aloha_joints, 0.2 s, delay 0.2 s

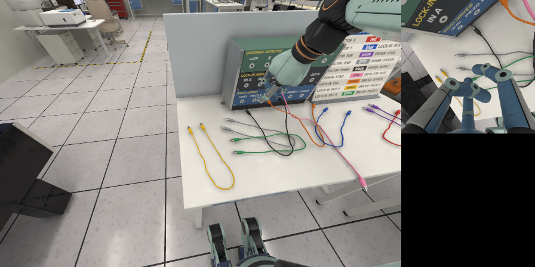R joints 20 -12 94 22 68 131, 456 -65 1025, 37 15 -92, -83 -39 -40, 27, tips 0 29 108, 15 9 146, -16 9 146. Torso joints 36. Base. Head -9 49. Camera 96 198 1276, 65 -10 -75, -15 -99 0
[0.355, -0.209, 1.640, 0.378, 1.189, 2.286, 0.19, 0.000, 0.029, 0.108, 0.015, 0.009, 0.146, -0.016, 0.009, 0.146, 0.036, 0.000, 0.000, 0.000, -0.150, 0.851]

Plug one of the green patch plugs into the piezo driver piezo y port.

[0.455, -0.130, 1.736, 0.601, 1.398, 1.536, 0.19, 0.000, 0.029, 0.109, 0.015, 0.009, 0.146, -0.015, 0.009, 0.146, 0.036, 0.000, 0.000, 0.000, -0.153, 0.851]
